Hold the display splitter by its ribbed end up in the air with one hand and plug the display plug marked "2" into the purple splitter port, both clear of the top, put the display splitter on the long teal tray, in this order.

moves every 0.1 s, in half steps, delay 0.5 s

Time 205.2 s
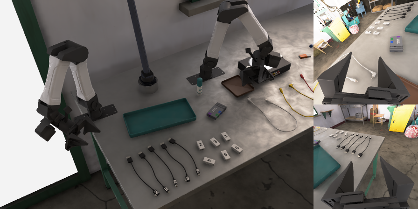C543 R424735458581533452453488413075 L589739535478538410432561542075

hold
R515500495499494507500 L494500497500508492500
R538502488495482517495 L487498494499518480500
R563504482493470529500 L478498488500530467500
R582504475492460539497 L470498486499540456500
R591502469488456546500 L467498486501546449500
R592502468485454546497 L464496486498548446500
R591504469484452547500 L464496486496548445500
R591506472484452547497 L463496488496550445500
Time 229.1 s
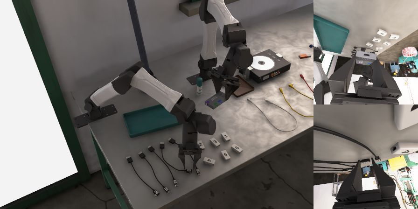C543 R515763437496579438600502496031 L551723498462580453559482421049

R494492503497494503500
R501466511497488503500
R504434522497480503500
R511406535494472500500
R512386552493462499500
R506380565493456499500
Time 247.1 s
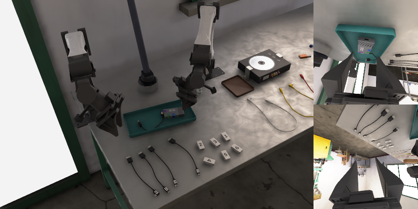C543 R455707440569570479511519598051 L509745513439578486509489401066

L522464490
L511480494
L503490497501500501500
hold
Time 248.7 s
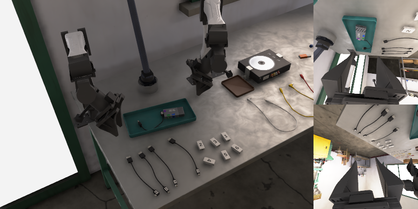C543 R455707440569569479511519598051 L524721507441579486509489401066

hold
hold
hold
hold
R500500500
done
